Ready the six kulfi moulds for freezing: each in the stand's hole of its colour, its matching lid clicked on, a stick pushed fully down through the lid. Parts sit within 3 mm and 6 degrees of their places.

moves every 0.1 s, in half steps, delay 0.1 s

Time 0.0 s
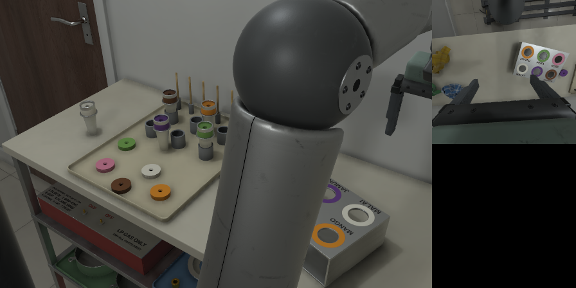C535 R579601390500600500419500558110e515537326

hold
B500502500
B500509500
B500517500
B500526500
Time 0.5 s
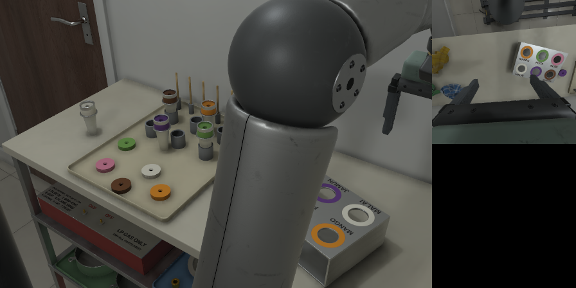C535 R577601391500600500419500558110e513537327

B500534500
B500541500
B500548500
B500553499
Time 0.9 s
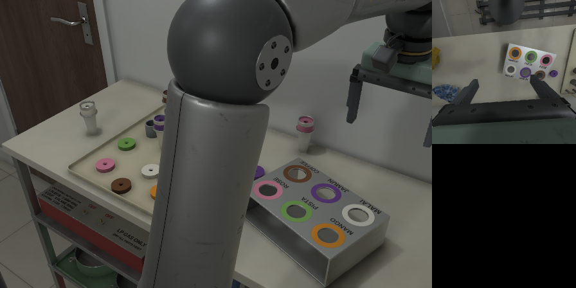C535 R564601401500600500419500558110e502537336

B500558499
B500562500
B500565500
B500568500
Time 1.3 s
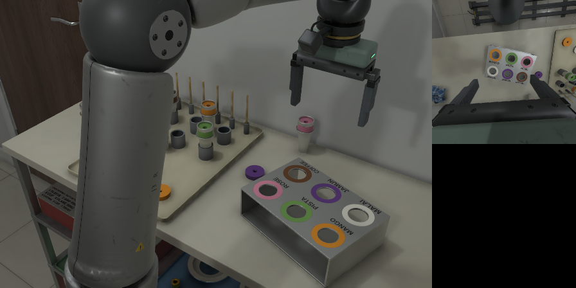C535 R542601416500600500419500559110e481537351

B500569499
B500568499
B500566500
B499564500
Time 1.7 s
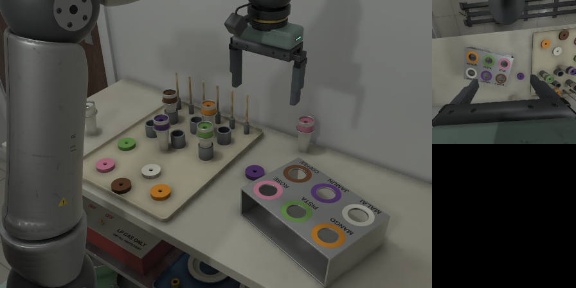C535 R518601434500600500419500559110e456537369

B499561500
B500557500
B500551500
B500545499
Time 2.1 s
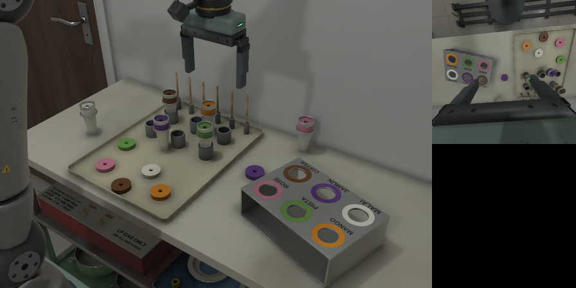C535 R496601450500600500419500559110e434537385

B500538499
B500531500
B500523500
B500515500
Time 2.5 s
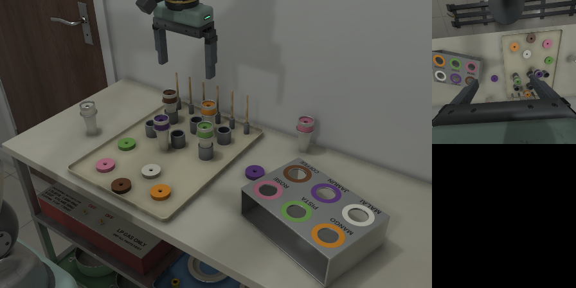C535 R483601459500600500419500559110e419537395

B500507500
hold
hold
hold
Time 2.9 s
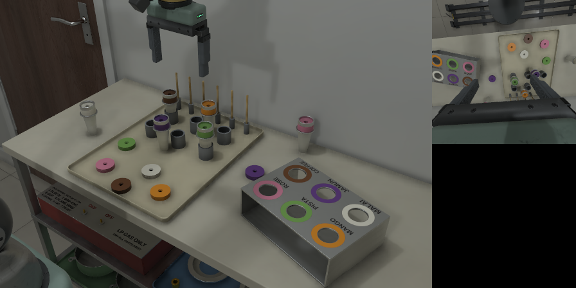C535 R481601460500600500419500559110e416537397

hold
R487500512500500500460
R472502527500500500460
R452518543500500500460
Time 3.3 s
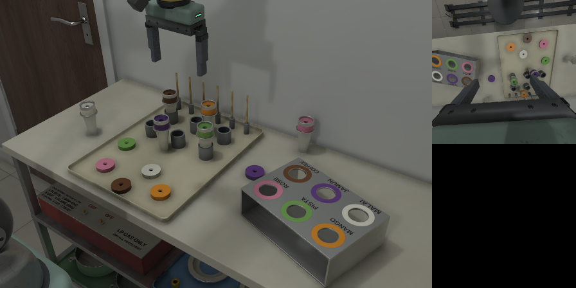C535 R479601462500600500419500559093e416537397

R438538558500500500485
R432548566
R430550566
R429550564
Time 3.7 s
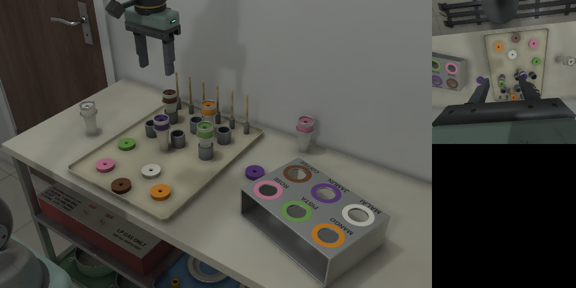C535 R465609475500600500419500559062e415537401

R427550565
R430552566
R430552566
R430550566
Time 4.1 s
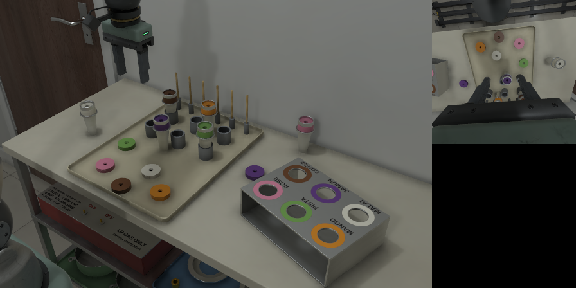C535 R449621490500600500419500559062e414539408

R430550566
R430552566
R429552564
R431550564
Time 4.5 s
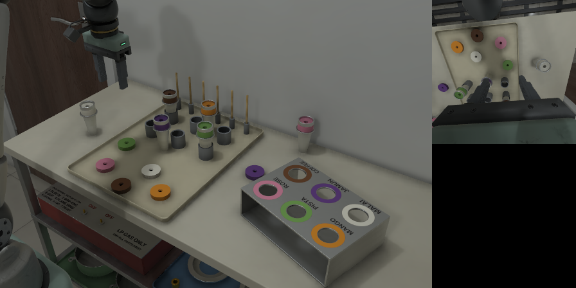C535 R433632504500600499419500559062e414543420

R430550566
R430550566
R431550564
R441552555
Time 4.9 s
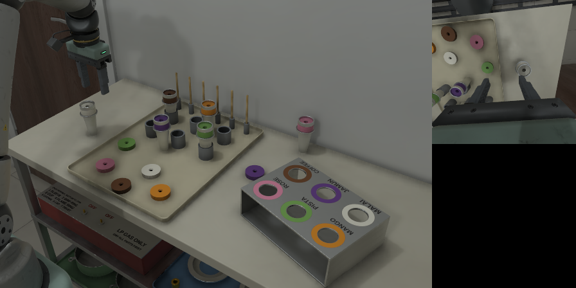C535 R417644519500600500419500559062e411551433

R453552545
R471540529
R485526515
R495512504
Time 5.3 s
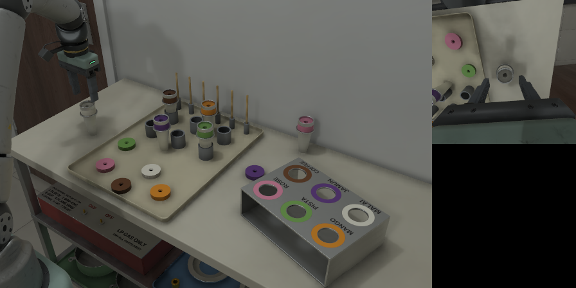C535 R408654528500600500419500559062e408559444

R498504501
hold
hold
R502518499
R502536499
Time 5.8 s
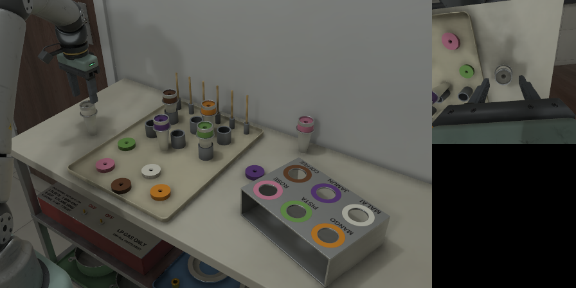C535 R408655528500600500419500559062e408559445

R502542499
R500536500
R500522500
hold
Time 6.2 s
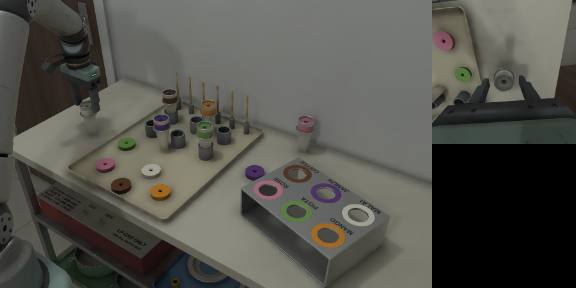C535 R408663528500600500419500559062e408562448

hold
hold
hold
R500500500500500500460
R500500500500500500460
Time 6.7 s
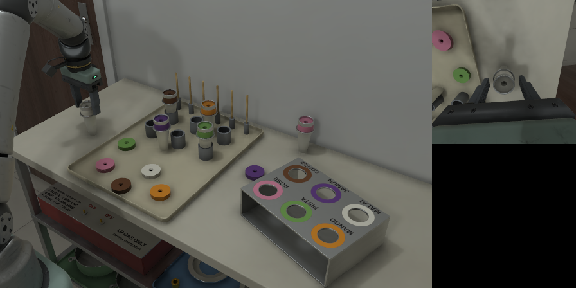C535 R408664528500600500419500559062e408562448

R500500500500500500460
R500500500500500500490
R500490500500500500490
R500476500500500500490
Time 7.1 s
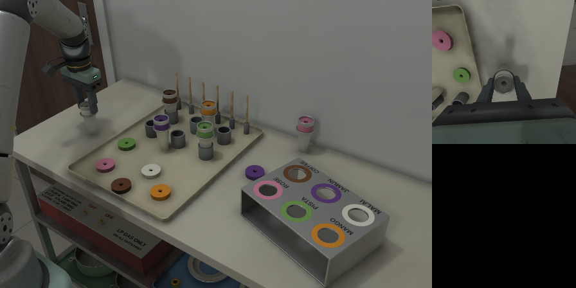C535 R408664528500600500419500559041e408562448

R502450499
R505422496
R523416485
R550434465
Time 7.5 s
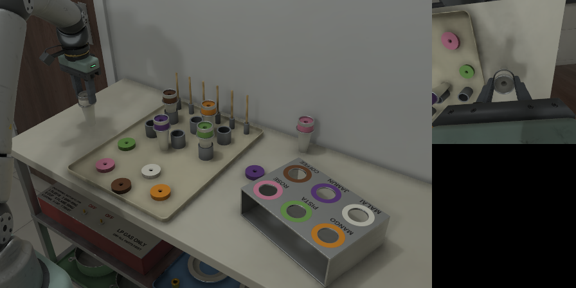C535 R408653527500600500419500559041e408559444

R572452452
R580466446
R581474443
R583476443
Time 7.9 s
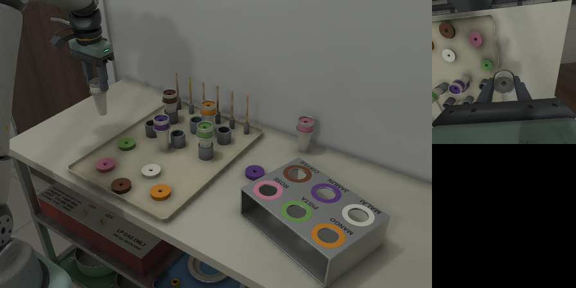C535 R423641518500600500419500559041e413551433

R583474443
R583474443
R583478443
R585484442
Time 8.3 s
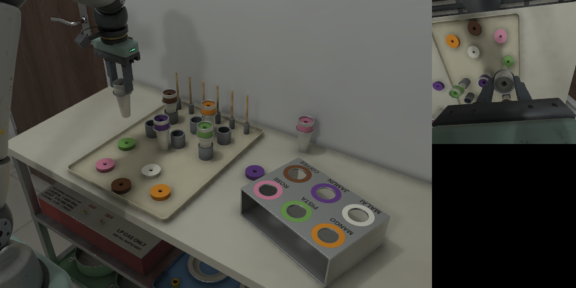C535 R441635505500600500419500559041e417546423

R585490440
R585496442
R587500441
R587502441
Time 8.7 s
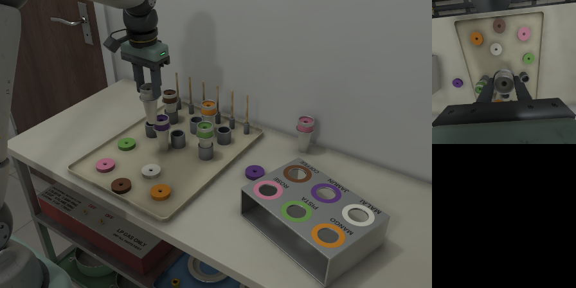C535 R460633492500600500419500559041e421543416

R585500440
R587502440
R587502441
R585502442
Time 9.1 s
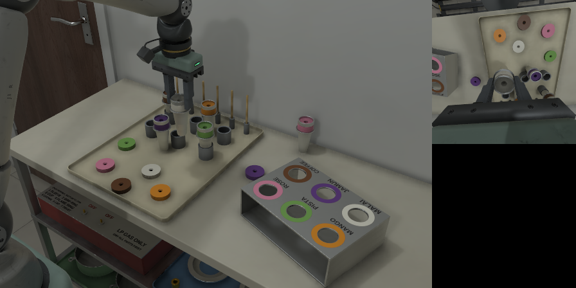C535 R480634478500600500419500559041e427543412

R585502442
R587502440
R587502440
R585502440
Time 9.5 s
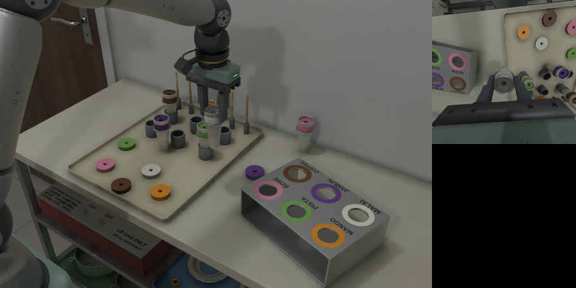C535 R499634465500600500419500559041e434545410

R585502442
R585502442
R585502442
R585502442
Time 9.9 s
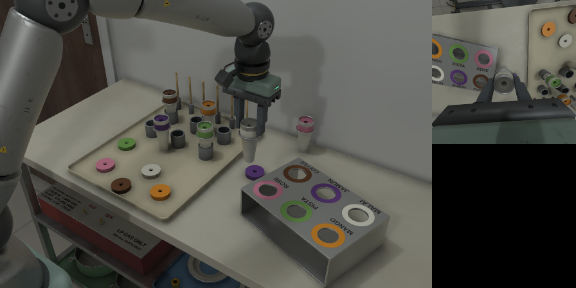C535 R519635452500600500419500559041e444549409

R587502441
R587502440
R587502440
R585502442
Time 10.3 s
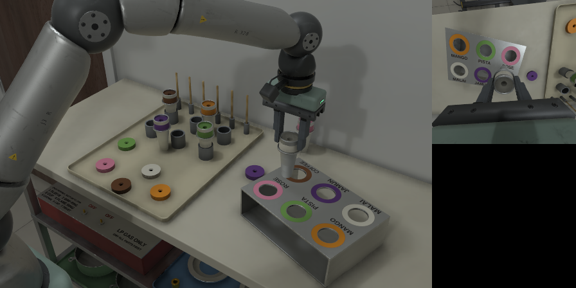C535 R538635439500600500419500559041e456556407

R585502442
R587502441
R580508446
R568514453
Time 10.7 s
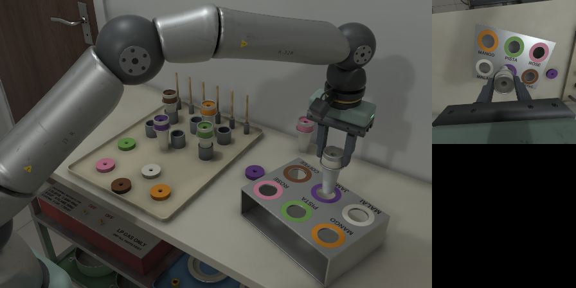C535 R557635426500600500419500559041e470568403

R548518465
R529518479
R514512492
R505506496
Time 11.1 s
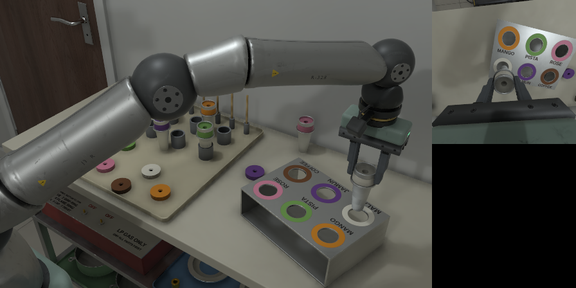C535 R569639418500600500419500559041e480580400

hold
hold
hold
R499510502
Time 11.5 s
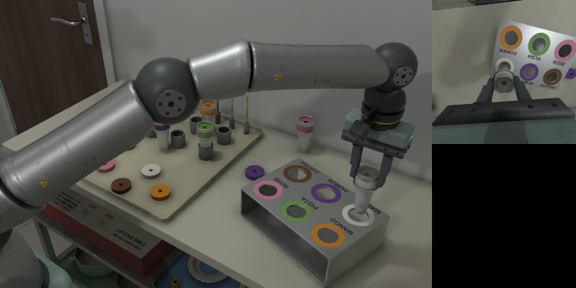C535 R570640417500600500419500559041e481581400

R497524503
R499544502
R500562500
R500570500
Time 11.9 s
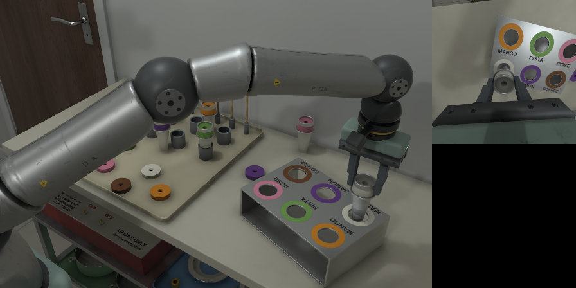C535 R569647418500600500419500559041e481581400

R500564500
R500546500
R500528500
hold
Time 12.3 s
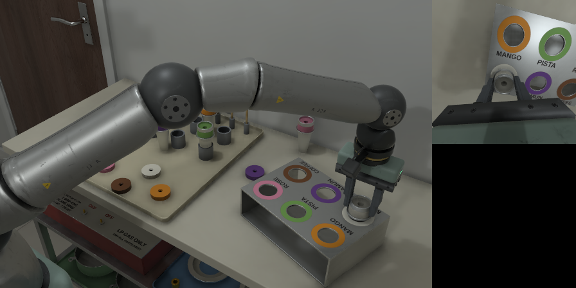C535 R569660418500600500419500559041e482584401

R500502500
hold
hold
R500498500500500500521
R500494500
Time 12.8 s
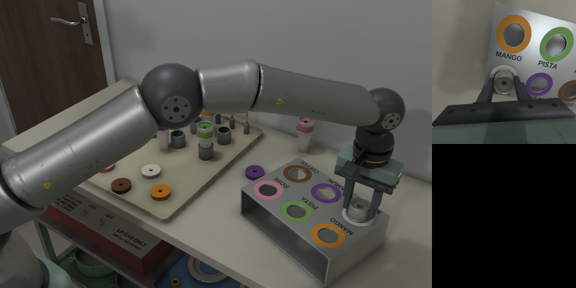C535 R569661418500600500419500559046e482584401

R500480500
R500462500
R499434502
R498414513502500499500
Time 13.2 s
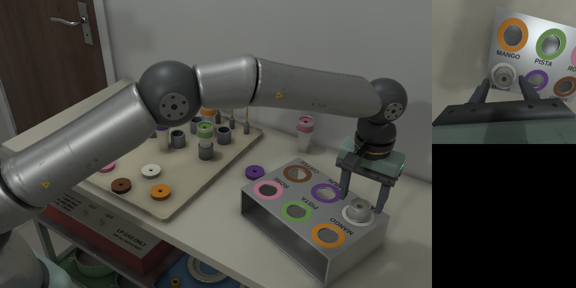C535 R569654418500600500419500559062e481583401

R492432550505500496500
R488466587510500493500
R486494608512500490500
R486506608514500490500
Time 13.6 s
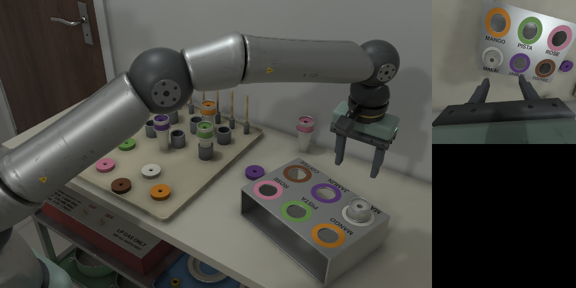C535 R567642432504600506419500559062e478579404

R486512610514500490500
R486514610514500490500
R484514611514500490500
R484512609514500490500
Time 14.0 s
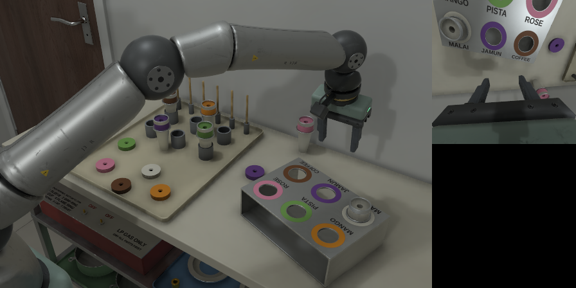C535 R564645456512598516419500559062e474577412

R486512610514500490500
R486512610514500492500
R484512611514500492500
R485512606512500490500
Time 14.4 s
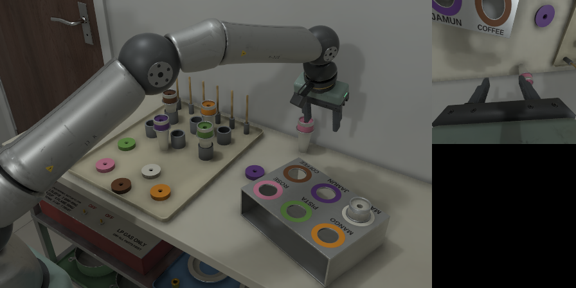C535 R560647481518595526419500559062e472580420

R486518596512500490500
R489522578510500493500
R494522552507500496500
R498520528503500497500
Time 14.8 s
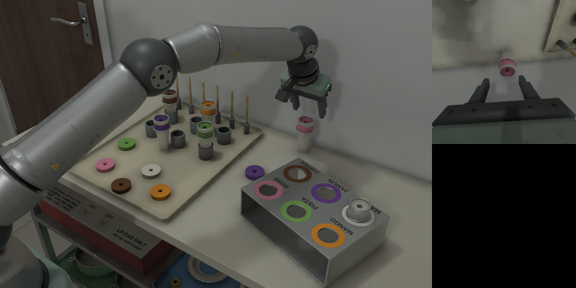C535 R557652501524591533419500559062e470585429

R499510511
R499502502
hold
hold
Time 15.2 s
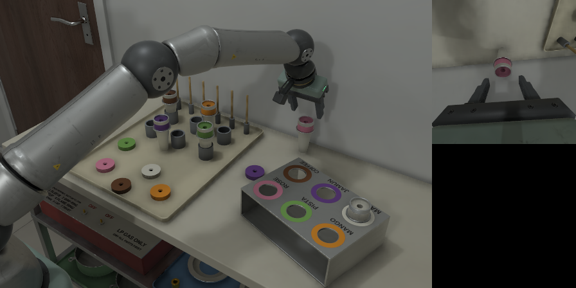C535 R557654503525591534419500559062e470587431

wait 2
R500518500
R500538500
R502546499
R501538498
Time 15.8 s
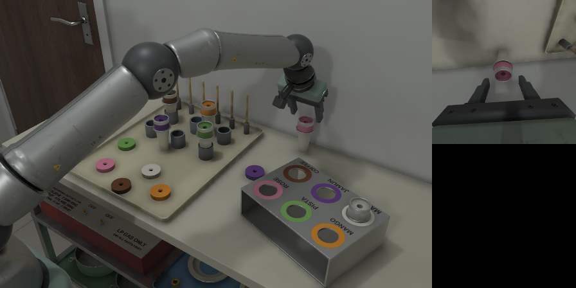C535 R557658503525591534419500559062e470588431

R500522500
hold
hold
hold
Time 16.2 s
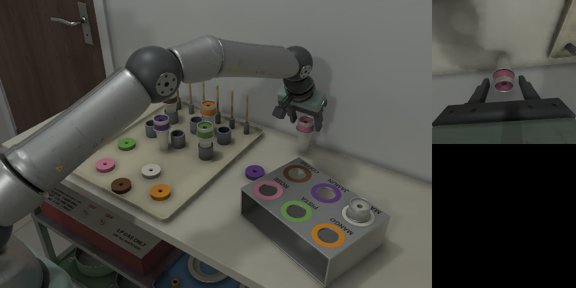C535 R557663503525591534419500559062e471590431

R500500500500500500460
R499500498500500500460
R499500498500500500460
R500500500500500500490
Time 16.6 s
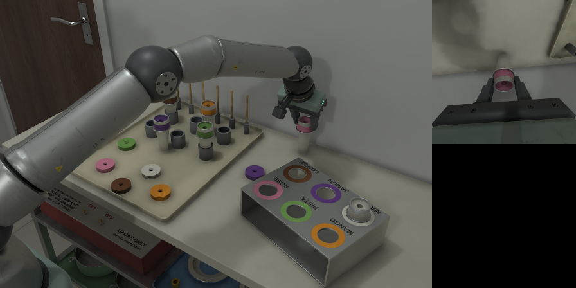C535 R557663502525591534419500559041e471589431

R501498502500500500490
R500482500500500500490
R499462498
R498432494
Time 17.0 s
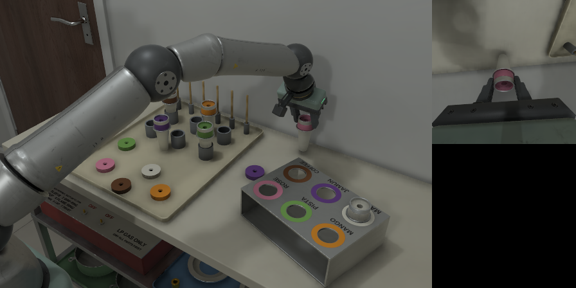C535 R557660503525591534419500559041e471589431

R494414487
R480420458
R465442429
R455460411
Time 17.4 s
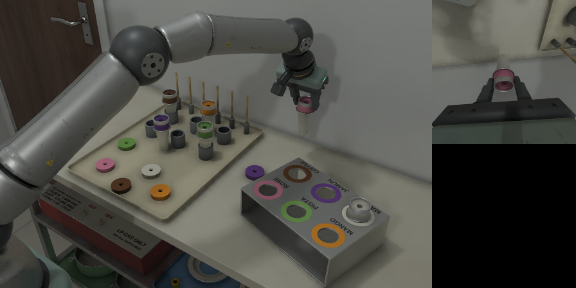C535 R554644496525591534419500559041e467579427

R454474407
R454482405
R451484404
R451488404
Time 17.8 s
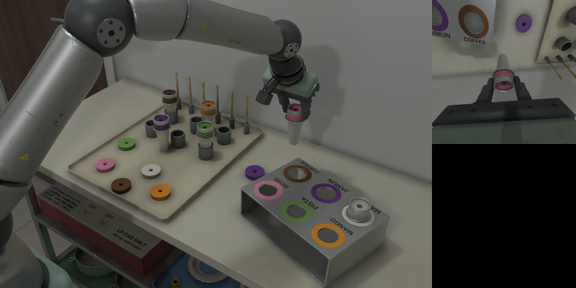C535 R544638475525591534419500559041e457559412

R451492404
R453492403
R454492405
R458500414
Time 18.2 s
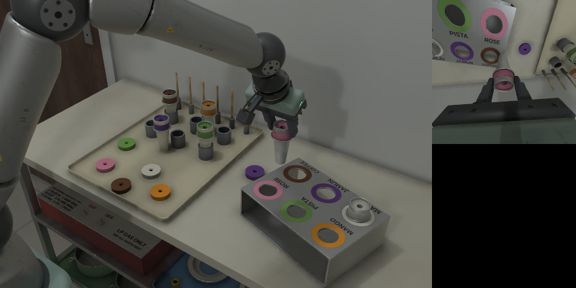C535 R533636453525591534419500559041e445547399

R465508429
R476516453500500500500
R488516472
R497510488
